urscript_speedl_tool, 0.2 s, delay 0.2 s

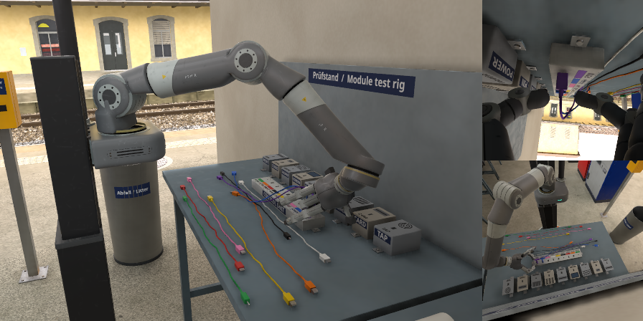R 222 479 1113, -26 63 73, -93 4 -37, 33, tips 0 -30 158, 30 112 167, 0 27 160, -30 112 167. Base. Camera 554, -1 28 96, 100 3 0

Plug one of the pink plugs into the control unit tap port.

speedl(in_tool([-0.048, -0.016, -0.084, 0.47, 0.69, -0.61]), a=5)
rq_move(204)
set_thumb([0.000, 0.000, 0.000])
set_index([0.000, 0.011, -0.005])
set_middle([0.000, 0.000, 0.000])
set_ring([0.000, 0.007, -0.005])
set_base([0.000, 0.000, 0.00])
